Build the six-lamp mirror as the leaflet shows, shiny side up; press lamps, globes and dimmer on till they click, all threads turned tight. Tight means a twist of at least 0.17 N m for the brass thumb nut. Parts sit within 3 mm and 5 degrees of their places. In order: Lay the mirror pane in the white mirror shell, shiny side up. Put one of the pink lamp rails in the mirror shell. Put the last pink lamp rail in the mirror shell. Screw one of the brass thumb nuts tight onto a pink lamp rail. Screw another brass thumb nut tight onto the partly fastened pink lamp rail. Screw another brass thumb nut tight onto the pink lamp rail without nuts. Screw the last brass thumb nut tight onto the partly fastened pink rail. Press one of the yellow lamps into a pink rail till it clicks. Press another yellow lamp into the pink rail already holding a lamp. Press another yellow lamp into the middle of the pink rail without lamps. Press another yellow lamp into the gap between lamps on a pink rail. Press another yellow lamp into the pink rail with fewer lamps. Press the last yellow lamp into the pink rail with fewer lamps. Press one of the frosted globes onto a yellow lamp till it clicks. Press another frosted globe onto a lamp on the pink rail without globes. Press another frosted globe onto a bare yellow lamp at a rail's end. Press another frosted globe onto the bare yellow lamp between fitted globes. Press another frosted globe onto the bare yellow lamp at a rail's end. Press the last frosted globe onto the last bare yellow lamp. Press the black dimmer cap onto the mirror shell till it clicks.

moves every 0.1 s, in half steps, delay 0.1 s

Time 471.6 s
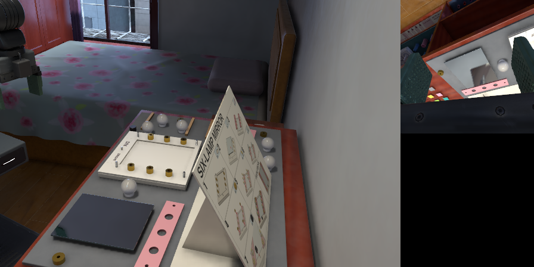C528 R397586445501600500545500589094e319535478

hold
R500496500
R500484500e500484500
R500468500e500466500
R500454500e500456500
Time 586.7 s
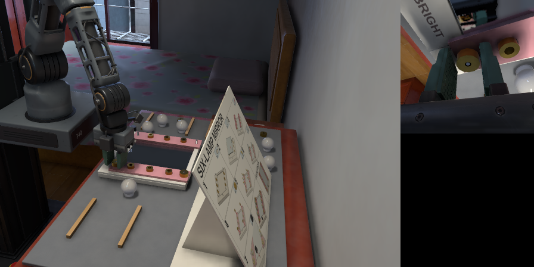C528 R450637459500600500600500499030e413519492

R500500500501380498500
R500500500501380498500
R500500500500380500500
R500500500500382500500
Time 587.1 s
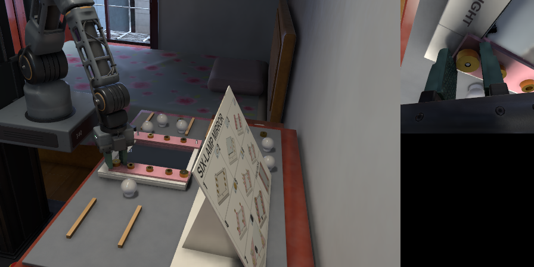C528 R450637459500600500572500569030e413519492

R500500500500382500500
R500500500500382500500
R500500500500382500500
R500500500502382501500
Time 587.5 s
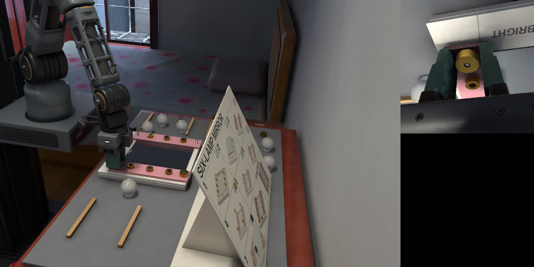C528 R450637459500600500483500599030e413519492

R500500500502380501500
R500500500501380498500
R500500500501380498500
R500500500500382500500
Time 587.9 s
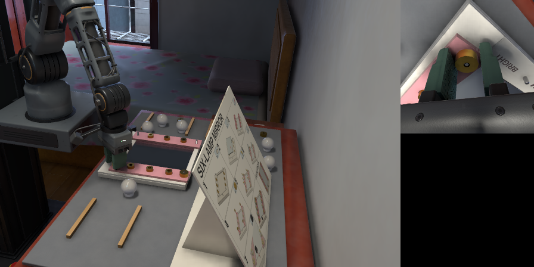C528 R450637459500600500420500559030e413519492

R500500500500382500500
R500500500501382498500
R500500500501390498485
R500500500500428500500
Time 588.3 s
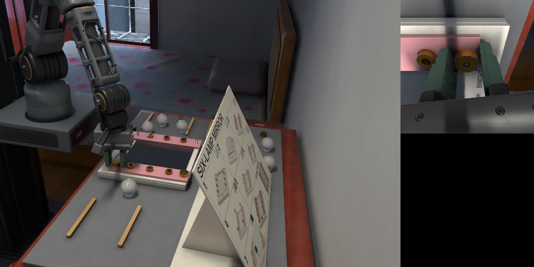C528 R450637459500600500402500479030e413519492

R500498500500472500500
hold
R500500500
hold
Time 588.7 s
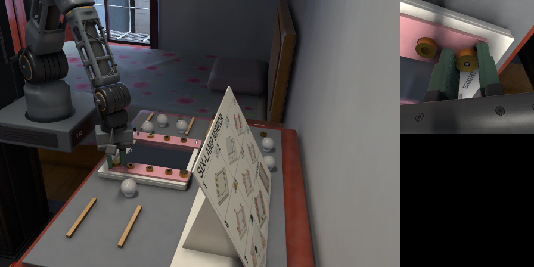C528 R450637459500600500406500467024e413519492

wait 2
R500500500500548500500
R500500500500598500500
R500500500499618502500
R500500500499618502500
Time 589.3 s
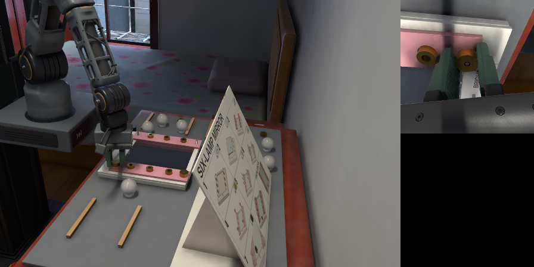C528 R450637459500600500401500512024e413519492

R500500500499618502500
R498500499499620502500
R498500499499620502500
R498500499499618502500
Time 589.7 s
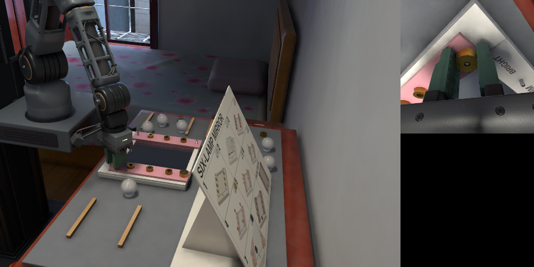C528 R451637459500600500454500589024e413519492

R497500501499618502500
R499500502499620502500
R499500502500620500500
R499500502500620500500
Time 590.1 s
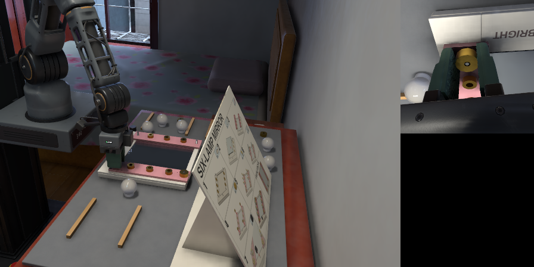C528 R451637459500600500529500596024e413519492

R499500502499618502500
R499500502499620502500
R499500502499618502500
R499500502500618500500
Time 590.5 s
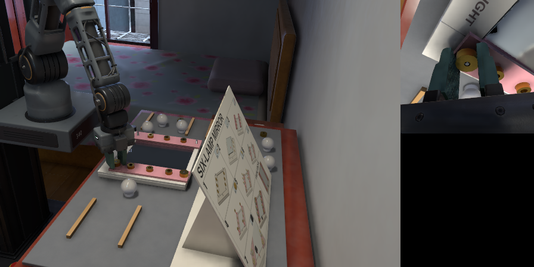C528 R450637459501600500596500530024e413519492

R499500502500620500500
R499500502501620503500
R499500502501620503500
R499500502499618502500
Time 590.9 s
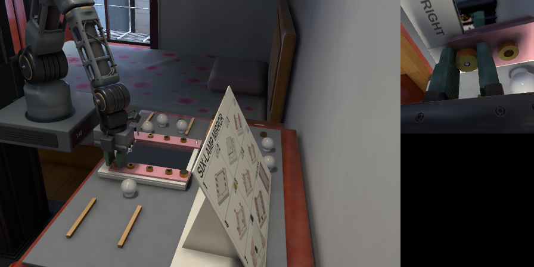C528 R450637459500600500589500455024e413519492

R499500502500618500500
R499500502500620500500
R500500500500620500500
R500500500499612502510
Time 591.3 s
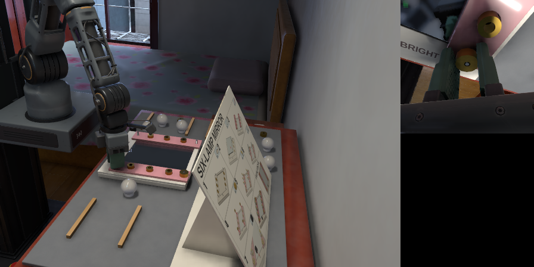C528 R450637459500600500523500403024e413519492

R500500500499570502506
R500500500500526500500
hold
R500500500500500500500
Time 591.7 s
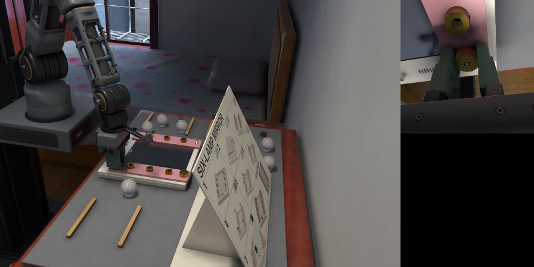C528 R450637459500600500481500402028e413519492

hold
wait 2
R500500500500452500500
R500500500500402500500
R500500500500382500500
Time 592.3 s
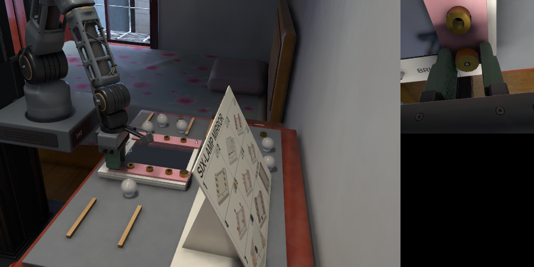C528 R450637459500600500515500401030e413519492

R500500500501382498500
R500500500503382499500
R500500500500382500500
R500500500500380500500
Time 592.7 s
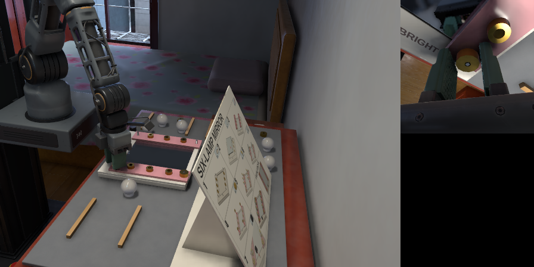C528 R450637459500600500585500447030e413519492

R500500500500380500500
R500500500501382498500
R500500500503382499500
R500500500500380500500
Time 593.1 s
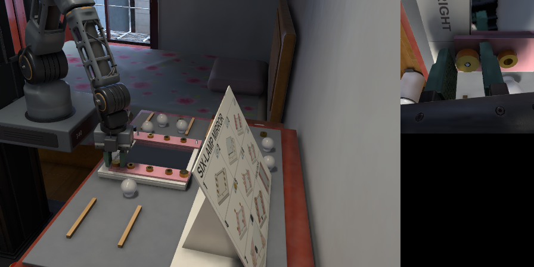C528 R450637459501600500598499521030e413519492

R500500500500380500500
R500500500500382500500
R500500500500382500500
R500500500501382498500
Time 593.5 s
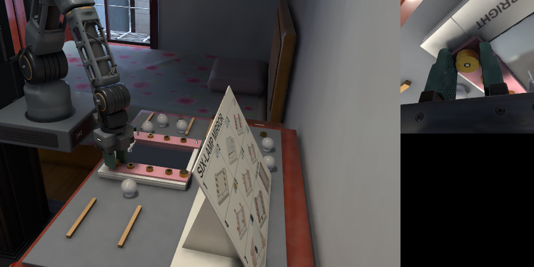C528 R450637459500600500546500589030e413519492

R500500500501382498500
R500500500500380500500
R500500500500380500500
R500500500500382500500
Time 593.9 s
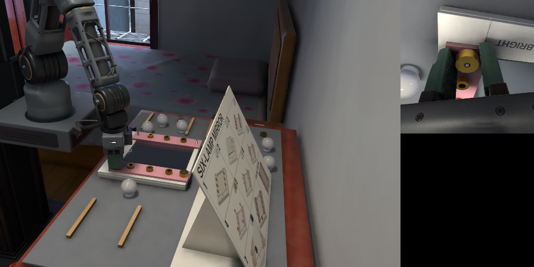C528 R450637459500600500452500588030e413519492

R500500500500382500500
R500500500500380500500
R500500500500382500500
R500500500501382498500
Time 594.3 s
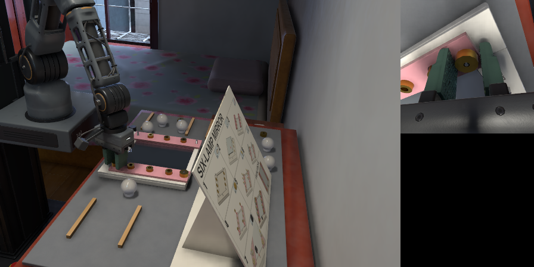C528 R450637459500600500405500530030e413519492

R500500500503388499485
R500498500500428500500
hold
R500500500500496500500
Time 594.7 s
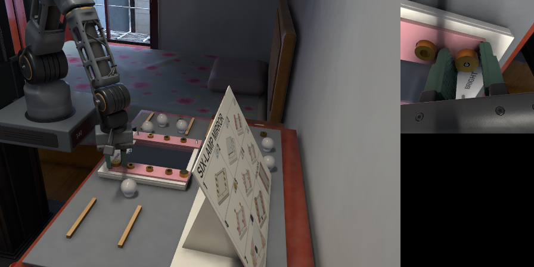C528 R450637459500600500405500467029e413519492

hold
hold
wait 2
R500500500500546500500
R500500500500594500500
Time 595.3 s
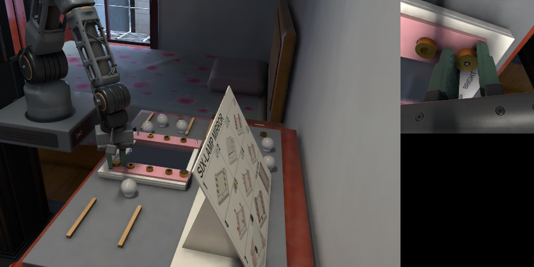C528 R450637459500600500405500470024e413519492

R500500500499614502500
R500500500499614502500
R498500499499614502500
R498500499499614502500
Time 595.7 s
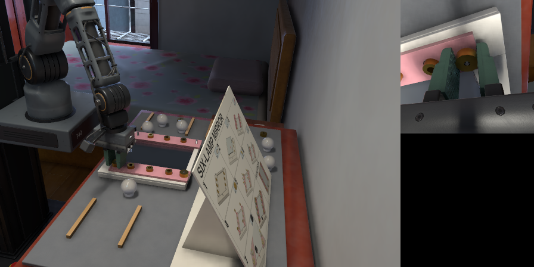C528 R451637459500600500413500549024e413519492

R498500499499614502500
R498500499499614502500
R498500499499614502500
R497500501499614502500
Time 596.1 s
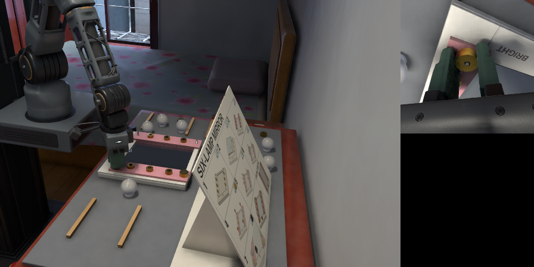C528 R451637459500600500479500598024e413519492

R497500501499614502500
R497500501499614502500
R497500501499614502500
R497500501499614502500
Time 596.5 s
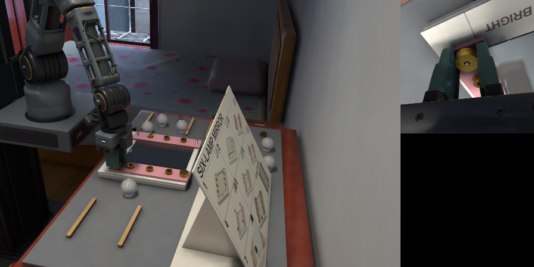C528 R451637459501600500566500575024e413519492

R499500502499614502500
R499500502499614502500
R499500502501614503500
R499500502501614503500
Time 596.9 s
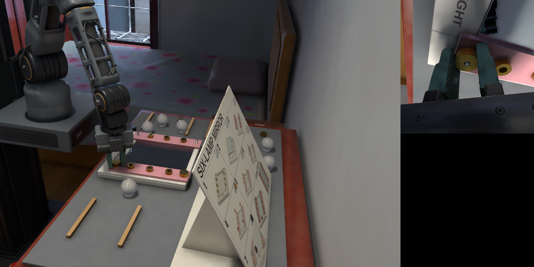C528 R450637459501600500600499501024e413519492

R499500502499614502500
R499500502499614502500
R499500502500614500500
R499500502500608500500
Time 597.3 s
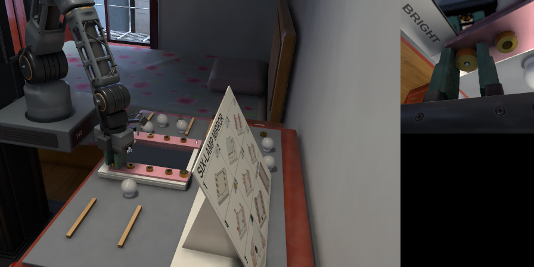C528 R450637459500600500568500427024e413519492

R499500502500570500500
hold
hold
hold
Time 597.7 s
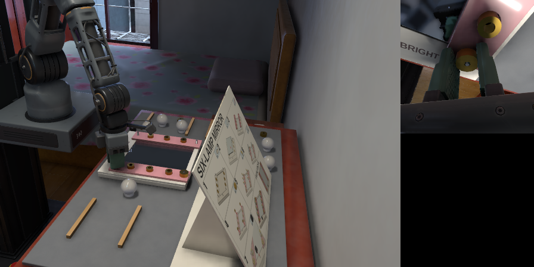C528 R450637459501600500543499410024e413519492

R500500500502502501510
R500500500502502501506
hold
hold
R500500500
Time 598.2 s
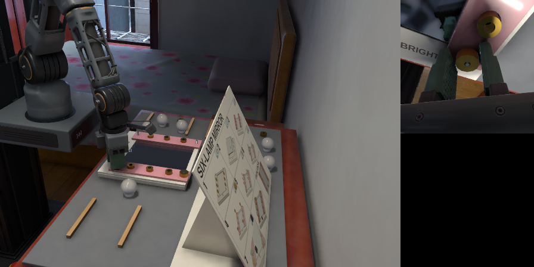C528 R450637459500600500542500409030e413519492

hold
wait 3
R500488500
R503476507500494500508
R515468533500468500500
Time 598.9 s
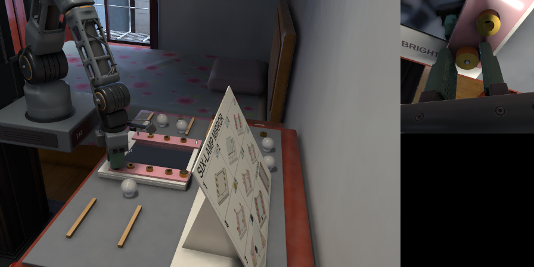C528 R451634460500600500546500411030e412518493

R529468563500438500500
R543478590500414500500
R552490607500402500500
R554498615500398500500
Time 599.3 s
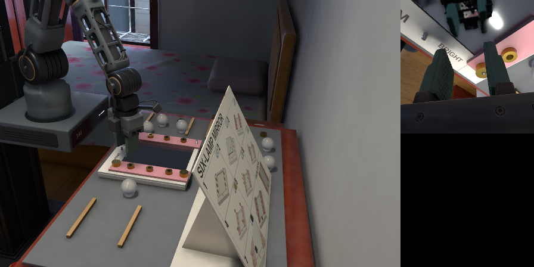C528 R459630477500600499585500448038e412515503

R552500617503396499500
R554502615503396499500
R555502616503396499500
R554502618502396501500
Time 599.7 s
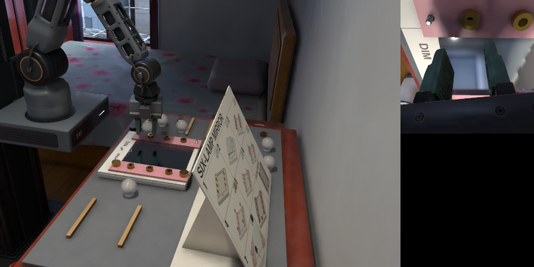C528 R470630502500600499598500521038e416516512

R555500616502396501500
R555502616503398499500
R555502616503398499500
R555502616503398499500
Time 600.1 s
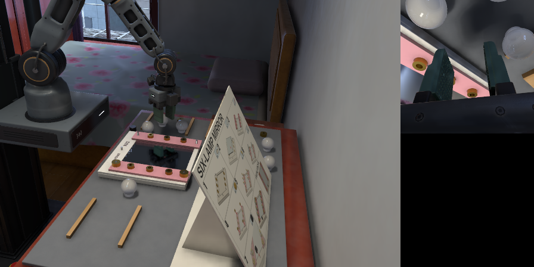C528 R483630530500600499549501587038e423519522

R554506611503400499500
R541512586503420499500
R528518557500444500500
R517516537500464500500
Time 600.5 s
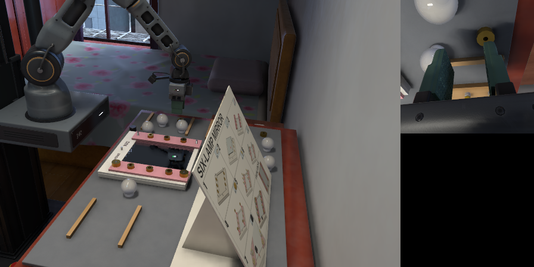C528 R490632545500600499502501600038e430525530

R511512523503476499500
R505504510503488499500
hold
R500500500
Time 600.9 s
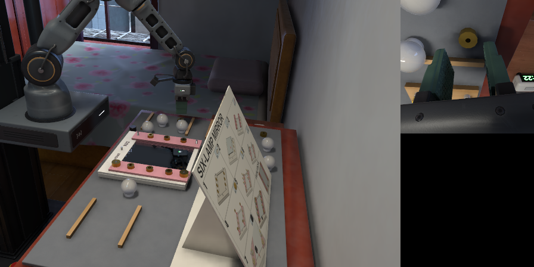C528 R491634548500600500491500600038e432527531

hold
R500504500500494500500
R499520502500460500500
R499536502500430500500
R497542501500444500500
R498540499
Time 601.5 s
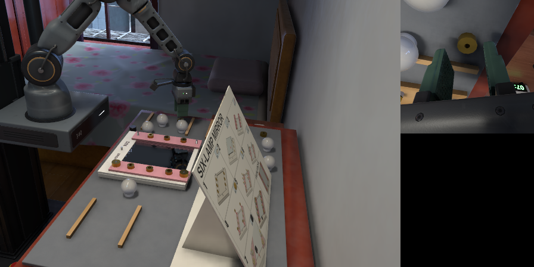C528 R491639548500600500460500592038e435529533

R500530500
R500518500500500500477
R500506500
hold
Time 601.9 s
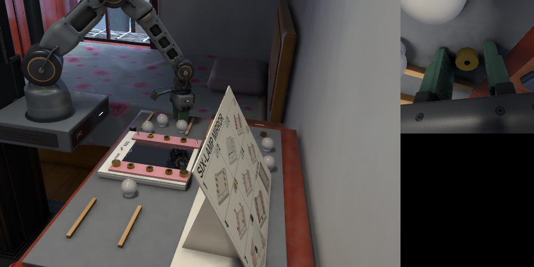C528 R491644548500600500456500590038e437532533

hold
hold
hold
hold
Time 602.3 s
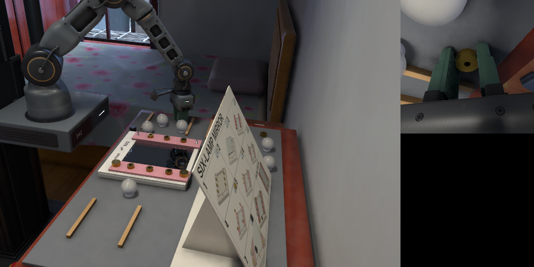C528 R491644548500600500456500590024e437532533

hold
R496472495500476500500
R489444484500448500500
R472432462500424500500
R453440438500408500500
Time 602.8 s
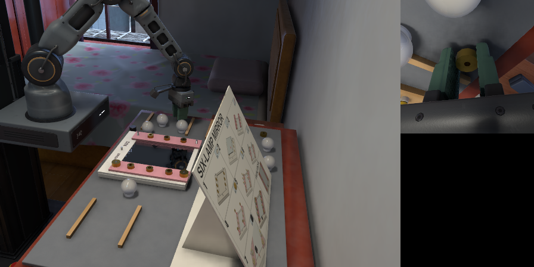C528 R489637546500600500435500576024e431525530

R442458422502398501500
R436476413502396501500
R432486411499396502500
R432488411499396502500
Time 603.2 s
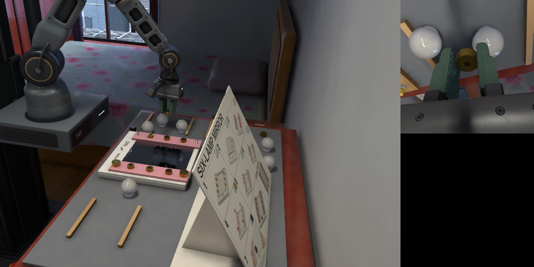C528 R477629529500600501401500513024e418517521

R432490411500396500500
R436492413500400500500
R445496429500416500500
R460502447499438502500
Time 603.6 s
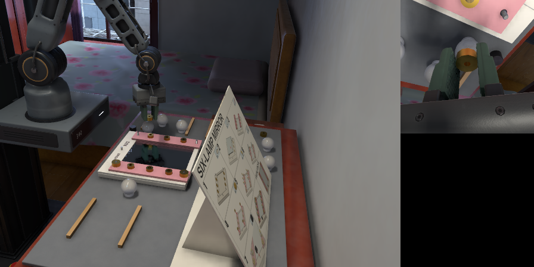C528 R463627511501600501418501443024e408512515

R476504466499462502500
R487502480500478500500
R495500492498490499500
hold
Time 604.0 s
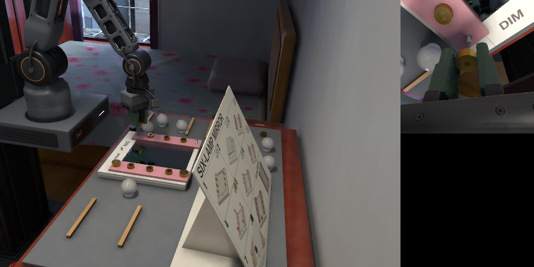C528 R459628505500600500436500424024e406512514

R500500500500500500500
hold
R500500500
R500504500
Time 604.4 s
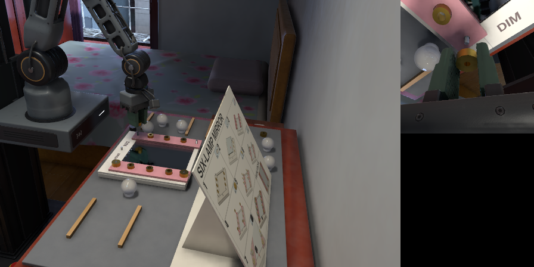C528 R459628505500600500436500423024e406512514

R500520500
R498534499
R499532502
R499520502
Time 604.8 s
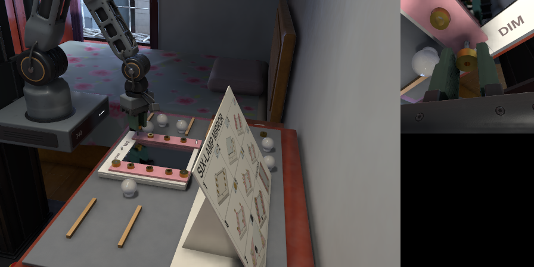C528 R458632505500600500436500423024e411514513

R500514500
R501512498
R500508500
hold
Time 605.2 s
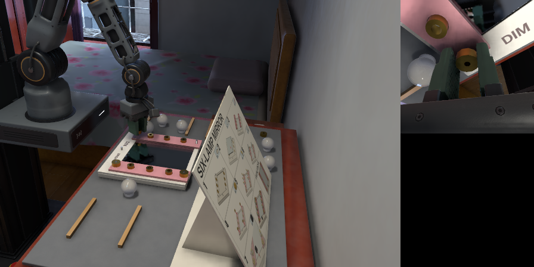C528 R459636505500600500436500423024e414515513

hold
hold
R500502500
R500506500500508500500
R500506500500548500500
